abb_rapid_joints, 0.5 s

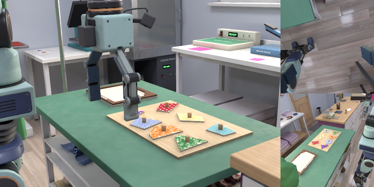R joints 107 23 42 110 -19 54 -57, 160 -423 257, 0 0 -100, 0 -100 0, 138. Torso joints 459. Base. Camera -140 -1012 477, 51 81 -28, 84 -54 -4
MoveAbsJ [107.5,23.1,42.0,109.6,-18.9,54.3,-56.5], vmax, fine, tool0;
g_MoveTo 138.0;
Set_torso [458.7];
Set_base [0.0,0.0,0.0];

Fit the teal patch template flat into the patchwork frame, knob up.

MoveAbsJ [104.3,23.6,42.8,110.2,-19.8,53.6,-56.0], vmax, fine, tool0;
g_MoveTo 98.0;
